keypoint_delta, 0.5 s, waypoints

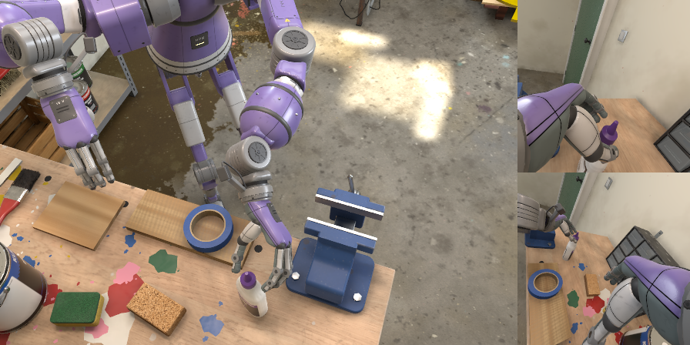R -345 630 482, 0 100 0, 40 0 -92, 96, tips 15 -12 123, 21 106 124, 4 106 125, -13 107 122. L -67 764 291, -43 58 -70, -85 0 52, 51, tips 15 -14 124, 21 -79 126, 3 -80 125, -13 -80 121. Camera 1793, -6 83 56, 100 7 0

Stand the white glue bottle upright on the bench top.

R500500500 L519432551505501499497501503t500500500i500500500m500500500r500500500
